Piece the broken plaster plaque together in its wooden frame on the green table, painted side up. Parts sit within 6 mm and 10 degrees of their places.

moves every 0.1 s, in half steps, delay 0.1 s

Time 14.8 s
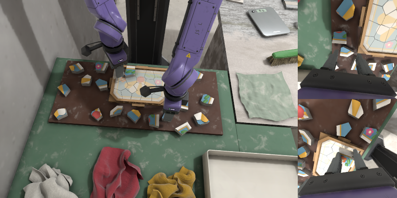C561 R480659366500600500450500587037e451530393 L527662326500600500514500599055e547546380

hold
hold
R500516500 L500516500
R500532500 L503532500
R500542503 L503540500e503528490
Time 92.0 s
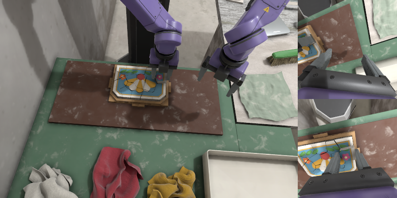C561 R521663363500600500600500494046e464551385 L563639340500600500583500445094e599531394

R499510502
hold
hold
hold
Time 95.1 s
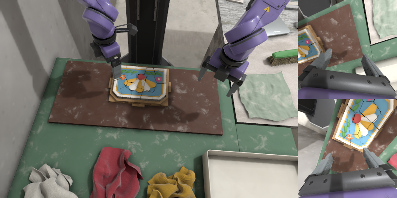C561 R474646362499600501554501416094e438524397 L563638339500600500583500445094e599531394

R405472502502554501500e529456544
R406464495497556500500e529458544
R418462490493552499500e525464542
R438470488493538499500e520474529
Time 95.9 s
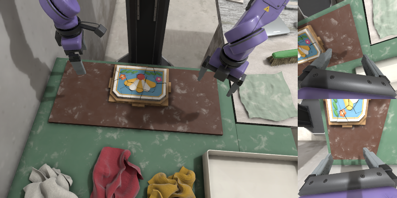C561 R452639361500600500511500401094e445514408 L563638340500600500583500445094e599531394

hold
hold
hold
hold
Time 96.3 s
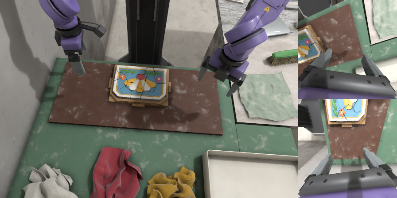C561 R452639361500600500511500401094e445514408 L563638340500600500583500445094e599531394

hold
hold
hold
hold
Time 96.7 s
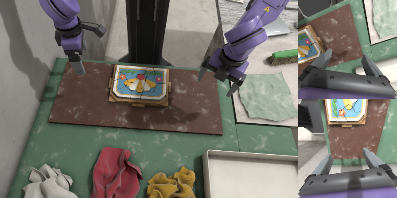C561 R452639361500600500511500401094e445514408 L563638340500600500583500445094e599531394

done
